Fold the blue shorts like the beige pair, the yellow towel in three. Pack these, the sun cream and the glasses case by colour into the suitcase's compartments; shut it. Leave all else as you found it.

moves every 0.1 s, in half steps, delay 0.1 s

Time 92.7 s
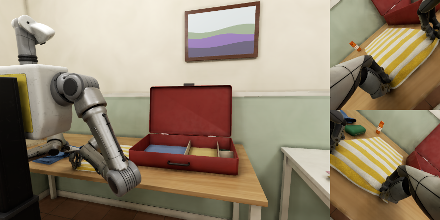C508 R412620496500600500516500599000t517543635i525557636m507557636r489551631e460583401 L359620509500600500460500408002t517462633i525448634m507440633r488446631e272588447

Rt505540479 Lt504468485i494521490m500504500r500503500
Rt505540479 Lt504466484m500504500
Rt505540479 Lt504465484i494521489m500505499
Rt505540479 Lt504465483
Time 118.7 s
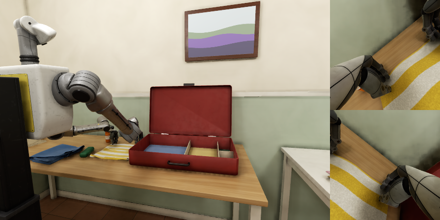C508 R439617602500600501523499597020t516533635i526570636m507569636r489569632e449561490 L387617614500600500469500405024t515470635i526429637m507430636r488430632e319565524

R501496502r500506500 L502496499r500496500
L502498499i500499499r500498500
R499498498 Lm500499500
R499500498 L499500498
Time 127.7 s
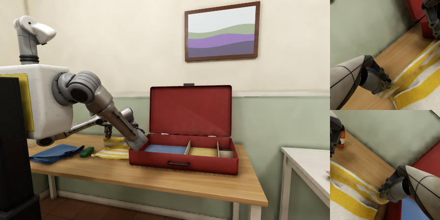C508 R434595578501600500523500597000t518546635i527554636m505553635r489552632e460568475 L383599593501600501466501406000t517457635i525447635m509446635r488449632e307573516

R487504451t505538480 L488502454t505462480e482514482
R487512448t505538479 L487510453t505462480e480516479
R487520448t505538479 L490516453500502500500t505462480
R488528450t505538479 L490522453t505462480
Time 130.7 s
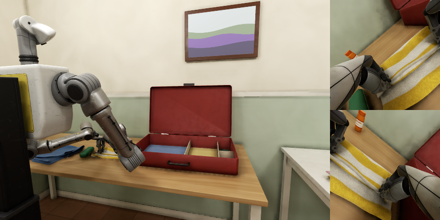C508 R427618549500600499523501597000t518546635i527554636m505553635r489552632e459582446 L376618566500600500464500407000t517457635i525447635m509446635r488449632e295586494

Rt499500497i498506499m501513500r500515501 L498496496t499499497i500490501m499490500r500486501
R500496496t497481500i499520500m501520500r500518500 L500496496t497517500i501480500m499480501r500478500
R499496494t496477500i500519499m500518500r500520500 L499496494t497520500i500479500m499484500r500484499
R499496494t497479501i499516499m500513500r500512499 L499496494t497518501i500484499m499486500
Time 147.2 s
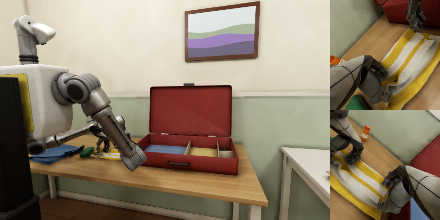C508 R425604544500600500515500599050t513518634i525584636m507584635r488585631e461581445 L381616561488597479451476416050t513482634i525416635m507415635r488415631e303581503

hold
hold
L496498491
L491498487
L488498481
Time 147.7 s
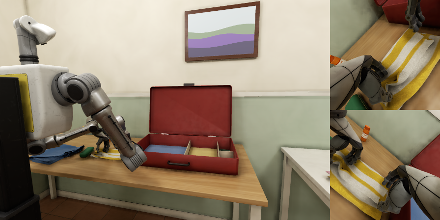C508 R425604544500600500515500599050t513518634i525584636m507584635r488585631e461581445 L380616560488597479451476416050t513482634i525416635m507415635r488415631e302582503

L487498479
L488498477
L488500477
L488498477
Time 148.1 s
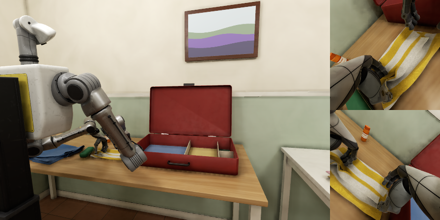C508 R425604544500600500515500599050t513518634i525584636m507584635r488585631e461581445 L378616556488597479451476416050t513482634i525416635m507415635r488415631e300583500

L486498476
L485498474
L485500474
L487498475
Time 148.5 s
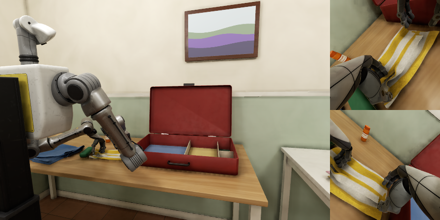C508 R425604544500600500515500599050t513518634i525584636m507584635r488585631e461581445 L375616551488597480451476416051t513482634i525416635m507415635r488415631e297585496

L487498475
L487496475
L487498475
L488498477
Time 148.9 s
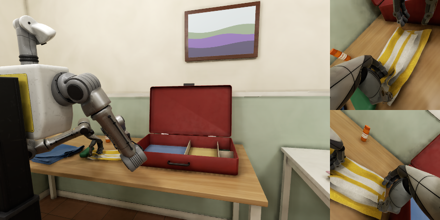C508 R425604544500600500515500599050t513518634i525584636m507584635r488585631e461581445 L373616547488597480451476416051t513482634i525416635m507415635r488415631e294586493

L489496479
L490496480
L491496482
hold
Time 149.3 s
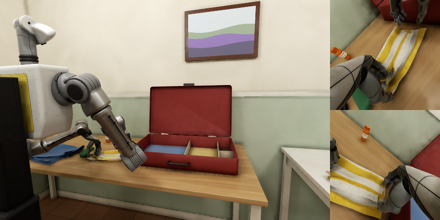C508 R425604544500600500515500599050t513518634i525584636m507584635r488585631e461581445 L371615543488597479451476416051t513482634i525416635m507415635r488415631e292587490

hold
hold
hold
hold
hold
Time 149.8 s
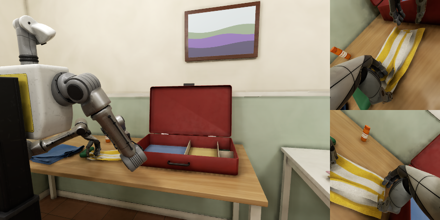C508 R425604544500600500515500599050t513518634i525584636m507584635r488585631e461581445 L370615542488597479451476416051t513482634i525416635m507415635r488415631e291587489

L499490498
L500480500
L500470500
L500466500
L496462500502498499500
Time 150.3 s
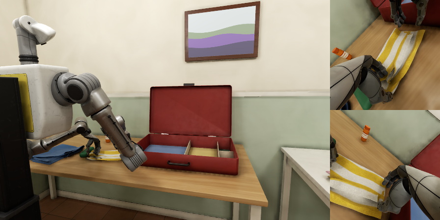C508 R425604544500600500515500599050t513518634i525584636m507584635r488585631e461581445 L370612542488597479451476416051t513482634i525416635m507415635r488415631e292587490

L491460500505494497500
L482462500509490496500
L478466500513488494500
L477474498513488494500
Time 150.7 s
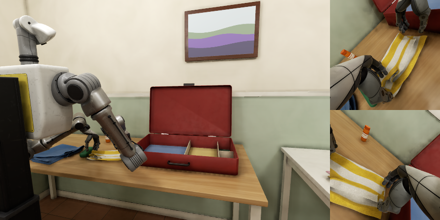C508 R425604544500600500515500599050t513518634i525584636m507584635r488585631e461581445 L369604542491598483454480414051t513482634i525416635m507415635r488415631e292587491

L481480498513490496500
L490488498e487500497
hold
L500498500500500500500
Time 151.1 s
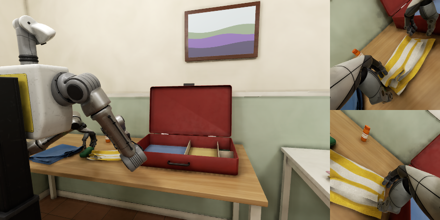C508 R425604544500600500515500599050t513518634i525584636m507584635r488585631e461581445 L365600543495599490459489409051t513482634i525416635m507415635r488415631e289587488

hold
hold
hold
L498500496
hold
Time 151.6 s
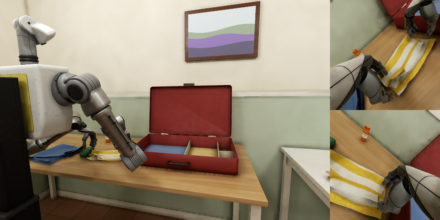C508 R425604544500600500515500599050t513518634i525584636m507584635r488585631e461581445 L365600543495599490459489409051t513482634i525416635m507415635r488415631e289587488

hold
hold
R499502507500498500500t500503500i500499500r500497500 L502504508502494499500t500498500i500503500m500503500r500503500
R500508518500496500500t501507499i499497499m500499500 L505512520504488498500t500495500m500501500
R499512530502492499500t500502500i500498500r500499500 L509520531505484497500t501487498i499507499m500503499
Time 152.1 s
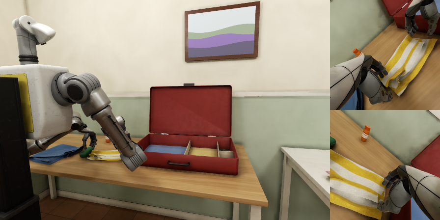C508 R425604545500600500514500599048t513519634i525584636m507584635r489583631e461581446 L366601544496599491462490408048t513481634i525417635m507417635r488417631e289587488

R497516535502490499500t500502500r500499500 L512524537508480498500t500499500i500501500m500502500
R497516539500488500500t500498500i500499500m500498500 L512526541508476498500
R498516541500486500500 L513526543510476497500t499506501
R498518541503488501500e509484531 L513526543510476497500
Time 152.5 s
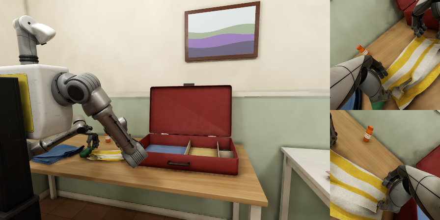C508 R424607552500600500508500600044t514522634i525582636m507583635r489582631e461580451 L368605551498600494473494404042t514477634i525420635m507419635r488418631e293588487

R498516537503488501500e505486529 L512526541508478498500
R497512530502490499500e501490524 L510522533508480498500
R498508523502492499500e498492519 L508516525506484499500
R497504513e499496512 L504508512
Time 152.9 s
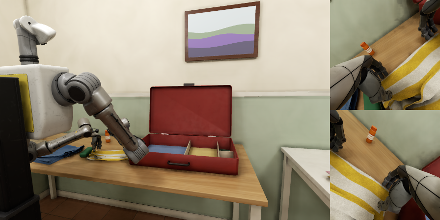C508 R424611561500600500498500600044t514521634i525581635m507581635r489582631e462577457 L371611561500600499490499400044t514479634i525419635m507419635r488418631e299588488

R499500503e500498504
hold
L499498498
Rt500501500i500499500m500498500r500498500 Lt500498500i500502500m500501500r500502500
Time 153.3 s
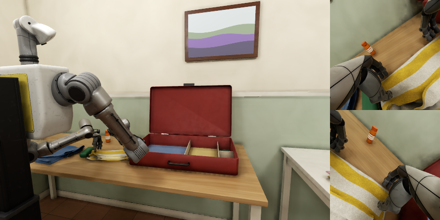C508 R424612562500600501497499600044t514521634i525581635m507581635r489582631e463576458 L371612562500600500492500400044t514479634i525419635m507419635r488418631e300588488

R499504498t500503500m500499500 L499502498t500496500
R499508498t501510499i500495500m500498500 L500508496t501491499i499505499m500502500
R498512496t500501500i500499500m499500500 L499514494t500499500i500501500m500500501
R498514496m500499500 L499514494502500499500t500502500m500501500
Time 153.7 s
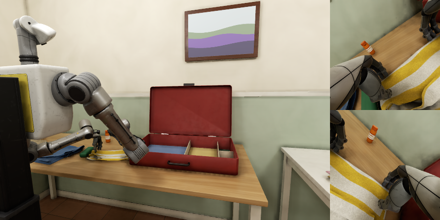C508 R424613562500600501497499600036t515526634i525578635m507580635r489580631e462577457 L371613561500600500492500400036t515474634i524422635m507421635r488420631e300589488

R497518495 L499516494
R498518496 L499516494i500499500
R498514496501500502500 L499516494t500501500
R498510496 L500512496
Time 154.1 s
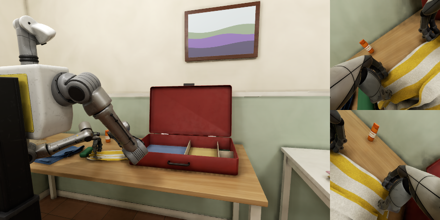C508 R424617561500600501497499600040t514523634i525579635m507579635r489580631e461578456 L371617561500600501492501400040t514477634i525421635m507421635r488420631e299589486

hold
R499502498 Lm500499501
hold
Lm500498501
Ri500501501
R500502500 L497504499
R500504500 Lm500498501
Ri500502500m499500500 L497504499
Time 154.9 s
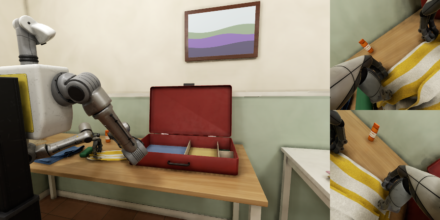C508 R424618561499600501497499600040t514523634i525578635m507579635r489580631e461578455 L371618560501600501492501400040t514477634i525421635m507421635r488420631e299589485

L497506499
Ri500503500 Lm500497501
R499504498
Ri500503501m500501501
L497506499m499498501
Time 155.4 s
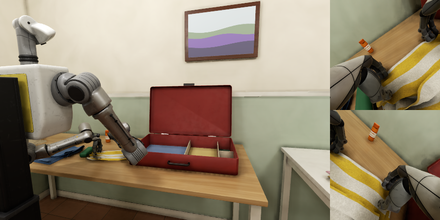C508 R424618561499600501497499600040t514523634i525578635m506579635r489580631e461578455 L371618560501600502492502400040t514477634i525421635m507420635r488420631e299589485

R500502500
Ri500503500m501500500 Li500499501
Lm500500501
hold
Rm500499499 Lm500501501
hold
Rt500501500i500499500m500497499r500498500 Lt500499501i500503500m500503500r500502500
R502504499t501504500i500495500m500495500r500495500 Lt501496500i500507499m500506499r500505500
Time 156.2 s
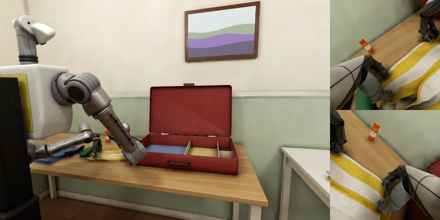C508 R424619561499600501497499600040t514523634i525579635m507579635r489580631e461578455 L371618560501600502492502400041t514477634i525421636m506420636r488420631e299589485

Rr500495500 L499506498i500507499m500506499r500505500
R499502498t501504500i500496500m500496500r500495500 Lt501495500i500506500m500505500r500505500
Rt501503500i500496500m500495500r500495500 Li500504500m500504500r500505500
R498502496t500503500i500496500r500494500 L499502498t501497500i500504500m500504500r500505500
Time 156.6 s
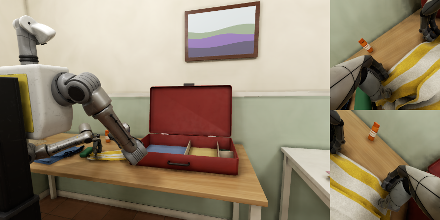C508 R424619561499600501497499600031t515527634i525574635m507575635r489575632e461578455 L371619560501600501492501400030t515473634i525429635m506426635r488425631e299589485

R499504498t501503500i500496500m500495500r500494500 L499504498t501496500i500505500m500505500r500505500
Rt501503500i500496500m500495500r500494500 L499504498t501495500i500505500r500505500
Rt501504500i500496500m500495500r500494500 Li500505500m500504500r500505500
Rt501504500i500496500m500495500r500494500 L499506498t501496500i500505500m500504500r500505500
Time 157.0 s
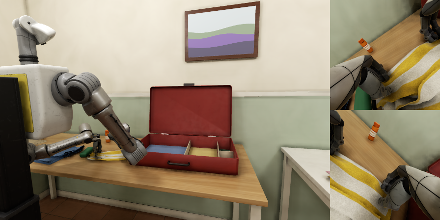C508 R424619561500600501497499600023t515529634i525568635m507569635r489567632e461578455 L371619560501600501492501400019t515468634i525435635m506431635r489432632e299589485

R499504498t501505500i500496500m500495500r500494499 Lt501495500i500505500m500504500r500506500
Rt501505500i500495500m500495500r500493499 Li500506500m500504501r500506500
Rt501505500i499495500m500494500r500494499 L496506497t501494500i500506500m500504501r500506500
Rt501506500i499495500m500494500r500495500 Lt501494500i500507500m500504501r500506499
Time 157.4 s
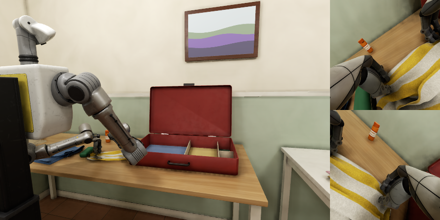C508 R424619561500600502497498600016t515532635i525565636m507565636r489561631e461578455 L372619560501600501492501400012t516465635i525439636m506435635r489438632e299589485

Rt501507500i500494500m500494500r500495500 Lt500498499i500508498m500505500r500507499
Rt501507500i500494500m500499499r500495500 Li499503499m500505500r500506499
Rt501507499i500494499r500494500 Li499501499m500504500r500505500
Rt501508499i500493499 Lm500504501r500503500
